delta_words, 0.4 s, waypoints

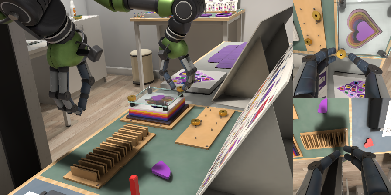R -162 243 618, 0 100 0, -49 0 -87, 7, tips 0 -13 145, 12 11 146, -12 11 146. L 73 332 953, 11 99 -5, -83 12 55, 30, tips 0 24 146, 12 -23 146, -12 -23 147. Base. Camera 414, -3 36 93, 100 8 0

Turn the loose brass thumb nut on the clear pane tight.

R right 0 open 1t500500500i500499500m500499500 L right 1 down 1 near 3 tipnear 1 ccw 62 tipleft 6 close 1t500500500i500500500m500500500 B500500500
